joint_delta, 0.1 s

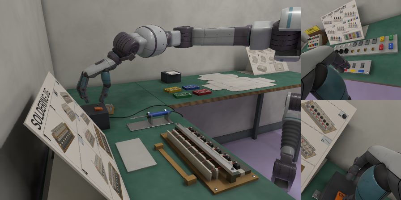R joints 102 90 -71 86 59 -51 45, 697 -830 928, 13 -11 -99, 79 -59 17, 35, tips 21 30 154, 34 86 154, 9 86 154. L joints 122 30 -75 113 58 -98 77, 718 -23 1033, 0 0 -100, -100 0 0, 119, tips 22 14 152, 30 -130 154, 6 -130 154. Torso joints 340. Camera 1232 -228 1174, -80 -50 -32, -52 85 -3

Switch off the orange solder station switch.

R505505510497513492481501t500500500 L500500500499500500500500
